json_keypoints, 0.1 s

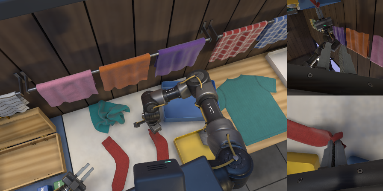R 392 -165 100, -13 -2 -99, 98 15 -13, 3. L 317 210 189, 42 -91 1, 83 39 39, 19. Camera 111 17 1284, 38 -17 -91, -39 -92 0
{"right": {"points": [407.4, -162.7, 218.5, 380.4, -166.4, 101.0, 403.1, -162.8, 98.0]}, "left": {"points": [265.7, 319.2, 188.8, 332.6, 218.0, 196.9, 300.4, 202.9, 182.0]}}

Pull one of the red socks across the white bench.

{"right": {"points": [401.1, -157.4, 253.6, 366.5, -162.5, 138.4, 385.8, -159.5, 134.2]}, "left": {"points": [265.6, 319.4, 188.8, 332.5, 218.3, 196.9, 300.3, 203.1, 182.0]}}
